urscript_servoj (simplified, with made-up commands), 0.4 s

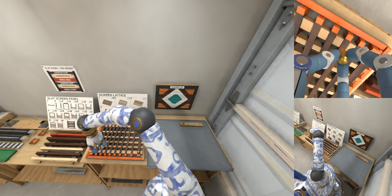R joints -36 50 40 78 -33 64 -10, 342 479 102, 0 0 -100, -1 100 0, 10, tips 0 -13 146, 13 7 146, -10 6 146. Torso joints 508. Base. Camera 27 156 748, 80 3 -60, 4 -100 0
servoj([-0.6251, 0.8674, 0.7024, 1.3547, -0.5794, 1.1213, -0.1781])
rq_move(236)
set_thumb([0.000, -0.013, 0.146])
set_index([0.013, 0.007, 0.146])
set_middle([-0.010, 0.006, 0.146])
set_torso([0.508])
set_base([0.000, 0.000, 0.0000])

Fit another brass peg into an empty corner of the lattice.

servoj([-0.6213, 0.8641, 0.7034, 1.3596, -0.5783, 1.1196, -0.1791])
rq_move(255)
set_thumb([0.000, -0.003, 0.141])
set_index([0.001, -0.001, 0.139])
set_middle([0.002, -0.001, 0.139])
set_base([-0.001, 0.060, 0.0011])
